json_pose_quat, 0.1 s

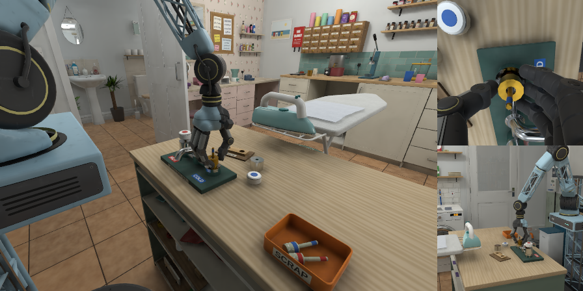R 506 21 80, 0 0 -100, -98 18 0, 37, tips 0 -30 177, 30 22 178, 0 30 179, -30 21 177. Camera 129 -455 386, 59 70 -40, 76 -65 -1
{"arm": {"position": [0.506, 0.021, 0.080], "rotation": [0.002, 0.639, -0.769, 0.001], "gripper": 0.037, "thumb": [0.000, -0.030, 0.177], "index": [0.030, 0.022, 0.178], "middle": [0.000, 0.030, 0.179], "ring": [-0.030, 0.021, 0.177]}}

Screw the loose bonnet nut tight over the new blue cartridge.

{"arm": {"position": [0.506, 0.021, 0.079], "rotation": [0.002, 0.681, -0.732, 0.001], "gripper": 0.038, "thumb": [0.000, -0.030, 0.176], "index": [0.030, 0.024, 0.178], "ring": [-0.030, 0.023, 0.177]}}
